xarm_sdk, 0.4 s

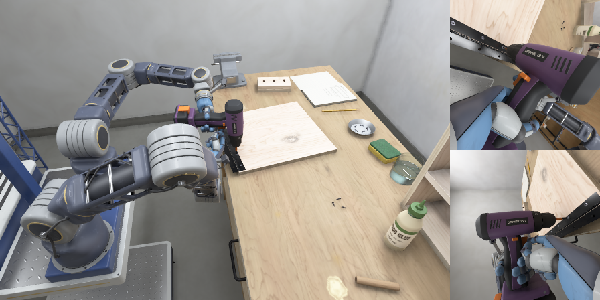R 589 153 174, -20 76 61, 56 60 -57, 0, tips 27 66 80, 21 98 100, 5 34 54, -9 32 49. L 586 163 195, -13 -94 31, -10 32 94, 22, tips 12 -22 102, 17 -63 104, 4 -49 104, -11 -55 102. Camera 559 -586 759, 7 73 -68, 99 -14 -4
right.set_servo_cartesian([588.8, 153.4, 174.2, -42.8, -33.4, -16.2])
right.set_gripper_position(0)
right.move_thumb(27.2, 65.8, 79.6)
right.move_index(21.4, 97.6, 99.8)
right.move_middle(4.8, 33.6, 53.6)
right.move_ring(-8.6, 31.5, 49.4)
left.set_servo_cartesian([585.8, 163.4, 195.3, 72.0, -7.9, -5.1])
left.set_gripper_position(229)
left.move_thumb(11.9, -22.0, 102.2)
left.move_index(17.3, -63.4, 104.3)
left.move_middle(4.1, -49.2, 103.7)
left.move_ring(-10.8, -54.7, 101.5)

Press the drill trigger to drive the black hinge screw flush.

right.set_servo_cartesian([588.8, 154.4, 178.5, -42.1, -33.7, -16.5])
right.move_thumb(27.5, 65.1, 80.3)
right.move_index(24.6, 92.4, 102.0)
right.move_middle(4.8, 33.6, 53.5)
right.move_ring(-8.5, 31.2, 49.7)
left.set_servo_cartesian([586.3, 162.9, 189.9, 72.1, -7.3, -5.7])
left.set_gripper_position(71)
left.move_thumb(15.3, -48.2, 93.5)
left.move_index(17.1, -52.1, 102.7)
left.move_middle(4.0, -42.7, 101.3)
left.move_ring(-10.7, -52.3, 101.1)
